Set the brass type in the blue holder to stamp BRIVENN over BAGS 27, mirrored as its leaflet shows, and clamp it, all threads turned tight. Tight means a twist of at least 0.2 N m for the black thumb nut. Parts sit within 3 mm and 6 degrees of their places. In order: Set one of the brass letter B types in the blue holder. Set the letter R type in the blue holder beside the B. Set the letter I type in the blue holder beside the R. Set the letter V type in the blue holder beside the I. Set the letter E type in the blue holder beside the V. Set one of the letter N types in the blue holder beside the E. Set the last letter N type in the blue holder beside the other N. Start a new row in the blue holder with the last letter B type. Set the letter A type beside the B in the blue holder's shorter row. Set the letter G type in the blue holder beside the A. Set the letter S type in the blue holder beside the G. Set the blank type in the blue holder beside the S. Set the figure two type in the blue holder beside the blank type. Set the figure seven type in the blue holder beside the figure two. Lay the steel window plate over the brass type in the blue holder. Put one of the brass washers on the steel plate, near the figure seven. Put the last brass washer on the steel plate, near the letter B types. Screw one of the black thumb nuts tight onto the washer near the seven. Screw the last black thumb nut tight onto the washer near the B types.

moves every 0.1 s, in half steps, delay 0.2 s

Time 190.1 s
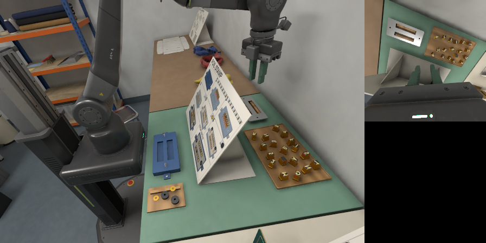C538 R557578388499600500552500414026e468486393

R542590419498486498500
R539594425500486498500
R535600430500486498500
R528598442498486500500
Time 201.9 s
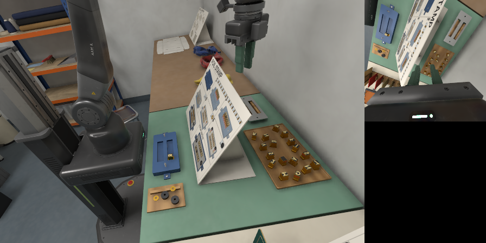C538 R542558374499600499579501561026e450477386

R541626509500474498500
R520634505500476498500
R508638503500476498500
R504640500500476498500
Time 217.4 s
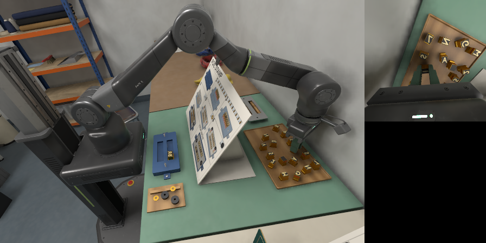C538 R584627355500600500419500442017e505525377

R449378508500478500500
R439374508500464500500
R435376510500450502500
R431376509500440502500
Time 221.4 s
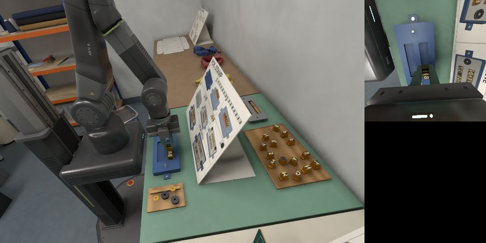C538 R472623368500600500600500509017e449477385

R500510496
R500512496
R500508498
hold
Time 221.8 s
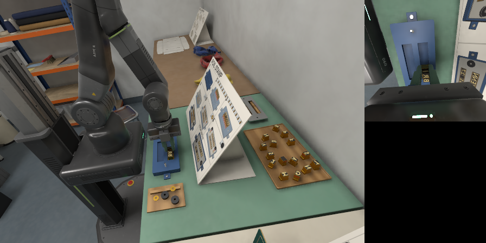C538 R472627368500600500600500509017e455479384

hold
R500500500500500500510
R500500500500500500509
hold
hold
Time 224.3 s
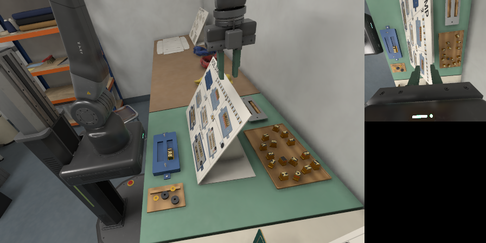C538 R533555363500600500600500508026e446475383

R599586493
R575610495
R548626497500502498500
R526634498
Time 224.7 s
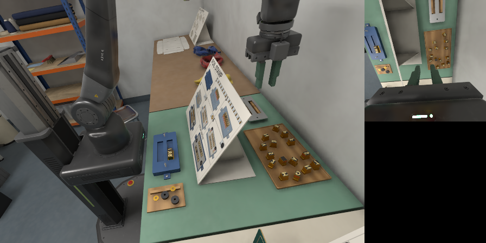C538 R553568362499600500600501508026e464484382

R510638499
R504640500
R502634500
R502624500
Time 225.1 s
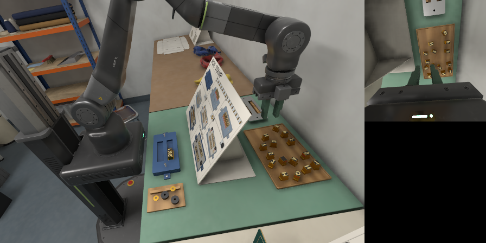C538 R559601362500600500600500507026e481496381

R500598500
R498564500
R498532500
R498512500
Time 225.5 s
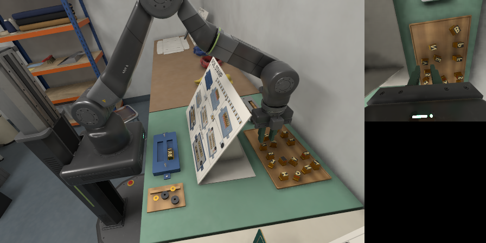C538 R560621361499600500600500507026e490503381

hold
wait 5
R496498502
hold
hold
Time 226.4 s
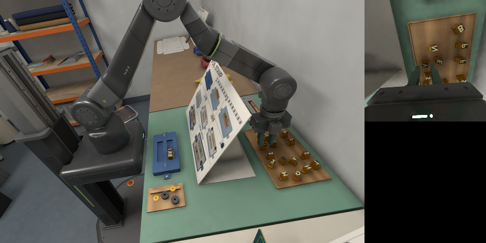C538 R559624361500600500600500507026e491505381

hold
R500506502500502500500
R498512502
R498518500
R498520500
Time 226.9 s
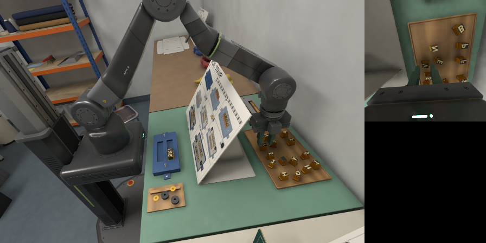C538 R559625362500600500600500507026e492506381

R498516500
R498508502
hold
hold
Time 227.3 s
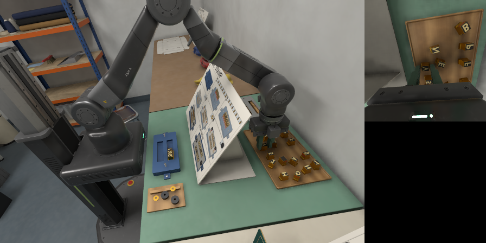C538 R559629362500600500600500506026e493508381

R498498500500500500474
hold
hold
hold
hold
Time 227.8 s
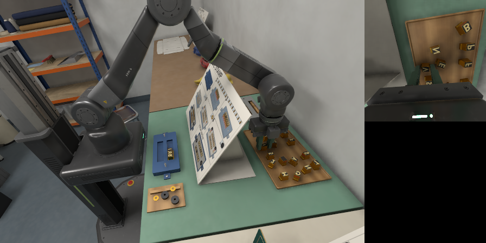C538 R559629362500600500600500506020e494508381

hold
R500482500
R500460500
R498426500
R496396502
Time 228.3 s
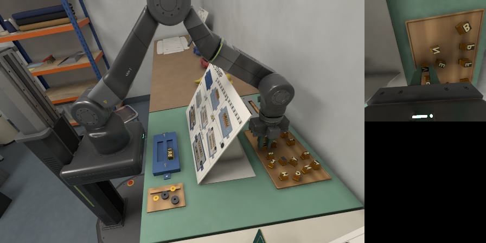C538 R559627362500600500600500506017e492506381

R494374502
R494366502500502500500
R494364502500510500500
R492364501500520500500
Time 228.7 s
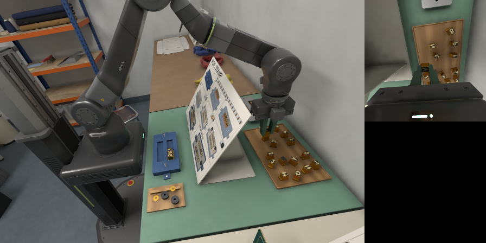C538 R559607362500600500600500506017e484498381

R484366503500542502500
R470370504500564502500
R443382508500578500500
R415398512500584500500
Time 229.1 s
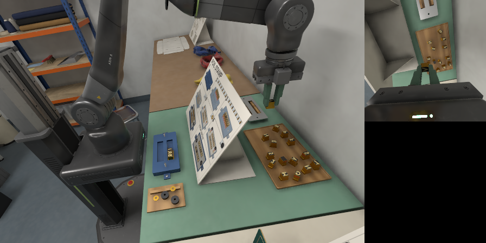C538 R557578362500600500599500489017e472488382

R391428514500588500500
R377462515500590502500
R370500517500590502500
R372532517500590502500
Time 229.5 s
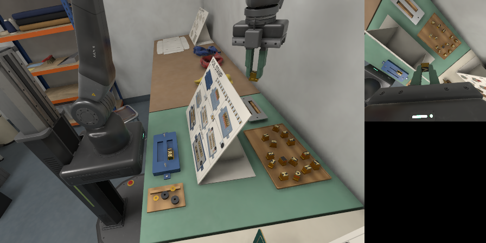C538 R540556364501600500574499432017e451477383

R383564516502590500500
R395584513502588500500
R409598512500588502500
R419608510500590502500
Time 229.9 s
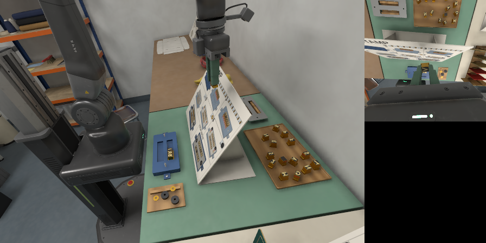C538 R513562368500600500514500401017e428471385

R427614509500590500500
R431614507500590500500
R429614509500590500500
R429612509500588500500
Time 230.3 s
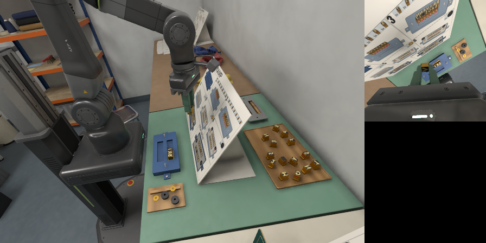C538 R493589370500600500442500418017e425471385

R429602509500582498500
R433588509500574498500
R447562506500554500500
R466536504500532500500
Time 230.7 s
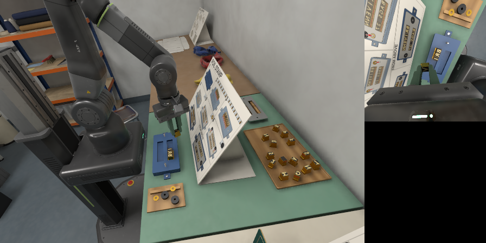C538 R480610372500600500407500463017e435472386

R484514503500516500500
R494502502
hold
hold
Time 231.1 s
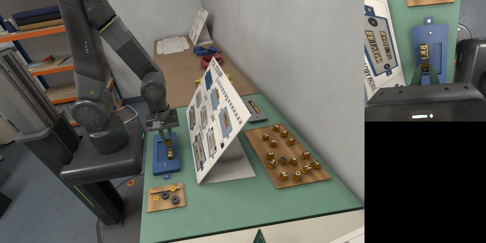C538 R472620373500600500400500491017e443474387

R500500500
R500502500
R500510498
R500518496
R500522496
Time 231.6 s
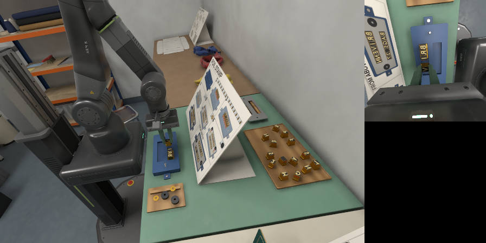C538 R472620373500600500400500491017e443475387

R500520498
R500516500
R500512500
R500512498
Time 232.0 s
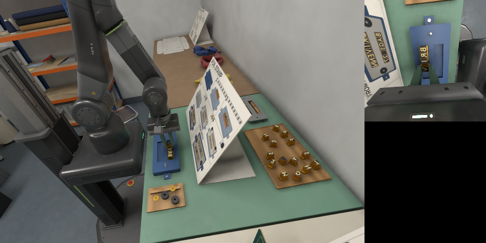C538 R472624372500600500400500491017e450477387

R500512496
hold
hold
R500500500500500500510
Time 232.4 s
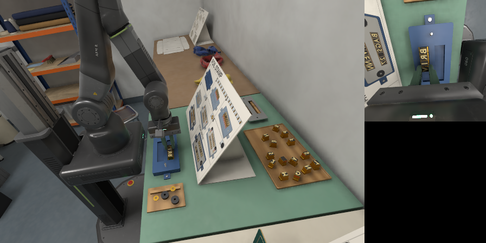C538 R472627372500600500400500491017e455479387

R500500500500500500509
hold
hold
R500498500
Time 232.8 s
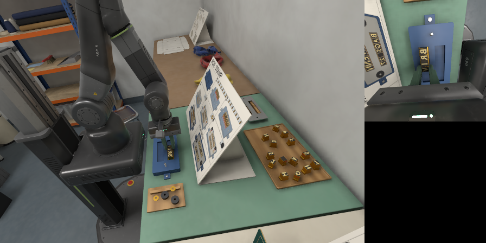C538 R472628372500600500400500491025e456479387

R504484500
R510464499
R526434498
R544410497500502500500
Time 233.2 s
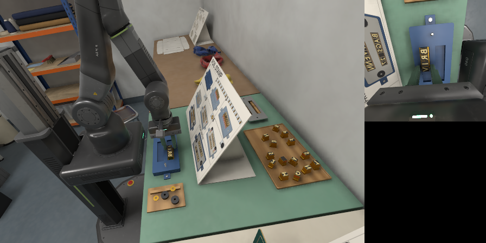C538 R473625372500600500400500491026e450477387

R558394496500506500500
R567386495500508500500
R573384495500508500500
R575386495500508500500
